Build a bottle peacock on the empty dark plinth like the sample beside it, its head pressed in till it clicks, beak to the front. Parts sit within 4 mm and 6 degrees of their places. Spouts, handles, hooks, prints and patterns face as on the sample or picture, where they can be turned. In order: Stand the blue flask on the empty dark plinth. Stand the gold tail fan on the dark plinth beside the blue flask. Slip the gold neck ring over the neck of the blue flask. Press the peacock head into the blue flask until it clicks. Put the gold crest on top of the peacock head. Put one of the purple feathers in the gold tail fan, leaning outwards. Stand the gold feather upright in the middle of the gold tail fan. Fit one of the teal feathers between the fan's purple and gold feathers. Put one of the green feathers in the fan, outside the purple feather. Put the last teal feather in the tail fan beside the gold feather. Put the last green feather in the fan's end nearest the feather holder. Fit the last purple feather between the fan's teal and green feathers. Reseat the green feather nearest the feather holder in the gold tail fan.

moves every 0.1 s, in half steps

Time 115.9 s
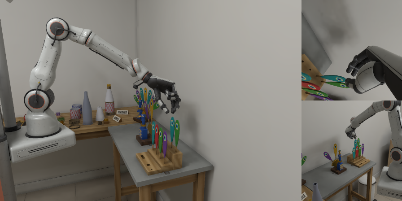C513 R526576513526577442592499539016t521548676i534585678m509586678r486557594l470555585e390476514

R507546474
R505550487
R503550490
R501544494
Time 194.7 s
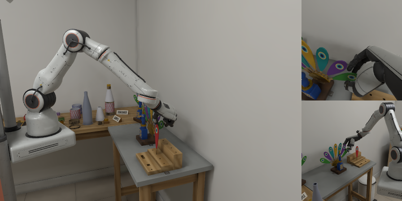C513 R516603540484585549594497535038t521537676i534596678m509596678r486557593l469556585e415489502

R506472480t500484500i500516500m500516500
R507462474
R505458469
R495456466
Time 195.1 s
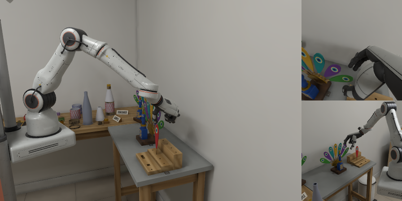C513 R517595534484585549594497535064t521524676i534609678m509610678r486557593l469556585e412487500

R484458466
R468460467
R453464468
R448472475
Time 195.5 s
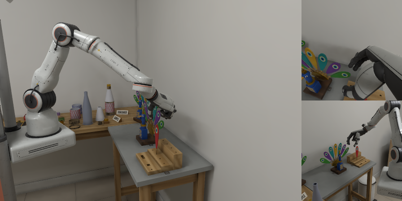C513 R510587527485586549594497535065t521524676i534610678m509610678r486557593l469556585e405483499

R451478481
R464486487
R477492492
R488496498499498502500
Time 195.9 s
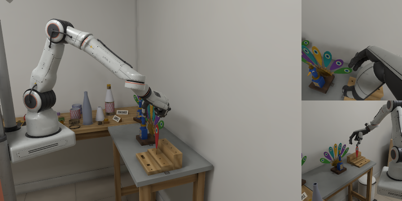C513 R503584525485586549594497535065t521524676i534610678m509610678r486557593l469556585e398479499

R496498500
hold
hold
hold
